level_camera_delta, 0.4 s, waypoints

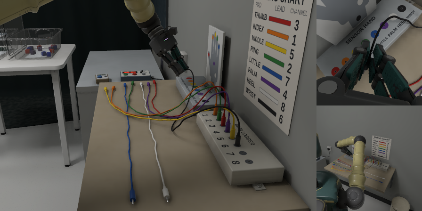R 84 312 1117, 56 77 -29, -73 31 -61, 10. Base. Camera 1219, 0 38 92, 100 0 0

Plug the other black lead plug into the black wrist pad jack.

R534486421464484466490 B500500500
